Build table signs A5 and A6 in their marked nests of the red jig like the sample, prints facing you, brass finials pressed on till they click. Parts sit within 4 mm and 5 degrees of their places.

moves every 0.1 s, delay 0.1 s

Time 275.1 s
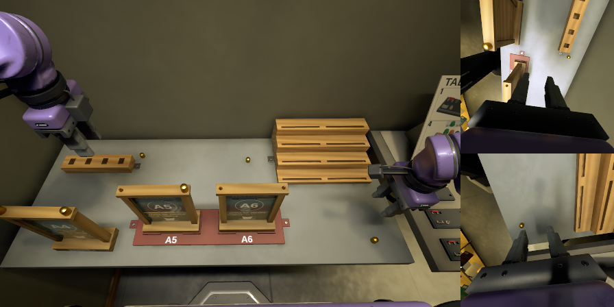C554 R598635299499600500499500600040e633591226 L425592319501600500499500600034e374550254 E499554

R512548463 L427493527
R510539470500500499497 L430493526
R506524480500500499497 L438494523
R503513489 L449495519
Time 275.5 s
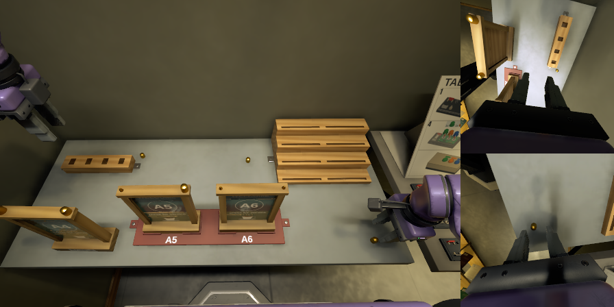C554 R601650289500600500499500600037e626599210 L404590327500600500499500600034e372554252 E499554

L466497512
R501502499
hold
hold
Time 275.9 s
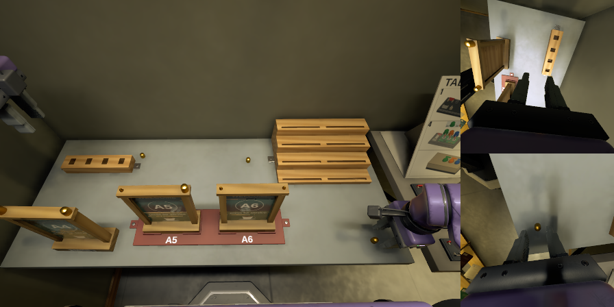C554 R602652287500600500499500600037e624599206 L393589331500600500499500600034e372554252 E499554

hold
hold
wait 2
R500510500 L500500500
R500519501
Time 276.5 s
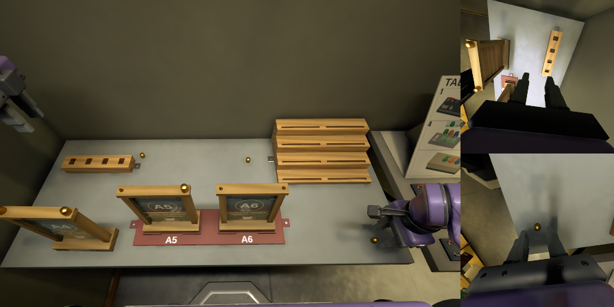C554 R602652287500600500499500600037e624599206 L393589331500600500499500600034e372554252 E499554

R500526501499501501500
R500525501
R500519500
R500511500
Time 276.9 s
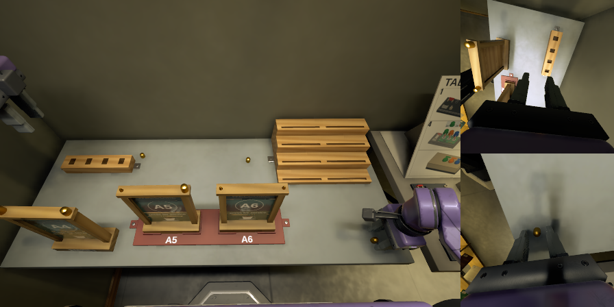C554 R602659287500600499499501600037e624600206 L393589331500600500499500600034e372554252 E499554

hold
hold
hold
R500500500501500500463
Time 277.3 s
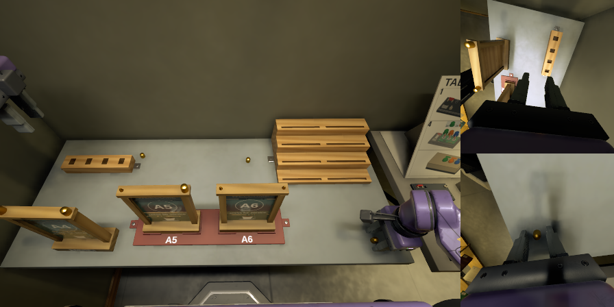C554 R602661287500600499500501600037e624601207 L393589331500600500499500600034e372554252 E499554

hold
hold
hold
R500500500
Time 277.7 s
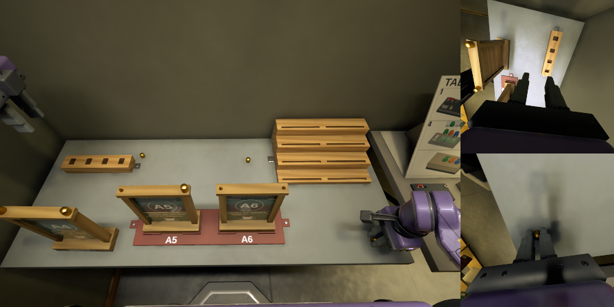C554 R602661287499600500500500600015e623601206 L393589331500600500499500600034e372554252 E499554

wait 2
R497486501
R491472504
R477459511
R462455518
R451453523e522485558
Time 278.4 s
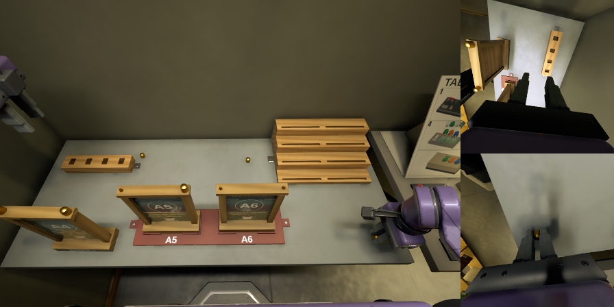C554 R600655288500600500500500600015e625600208 L393589331499600500499500600034e372554252 E499554

R447454524
R453459520
R461465516e515462555
R466471513500499500500e514446549
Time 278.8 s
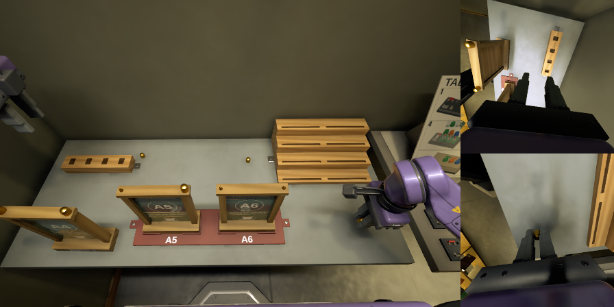C554 R585641295500600500499500600015e632594226 L393589331499600500499500600034e372554252 E499554

R470474511e511414547
R471473510500500500500e501397545
R470472509e491401540
R465471508e483419537
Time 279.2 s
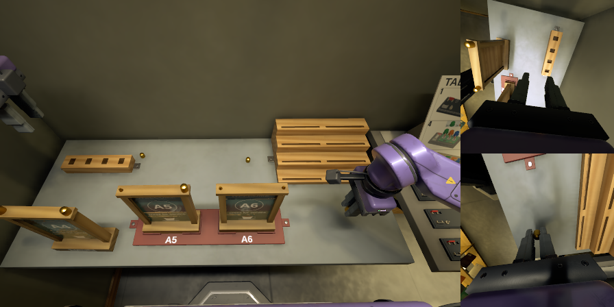C554 R575632299502600500498500600015e635572241 L393589331499600500499500600034e372554252 E499554

R456467507
R448461505500500502500
R442456502
R438453499
